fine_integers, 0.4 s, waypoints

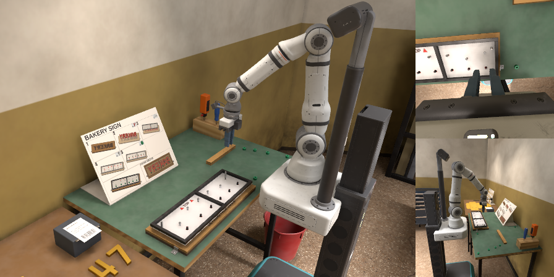R 363 129 1039, 0 0 -100, 3 -100 0, 18. Base. Camera -340 1349 1762, 49 -74 -45, -82 -58 6
36270,12944,103895,-31402,-476,-41,1780,0,0,0

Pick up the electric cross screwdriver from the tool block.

36268,12947,108387,-31403,-475,-36,1780,-6,6,-1
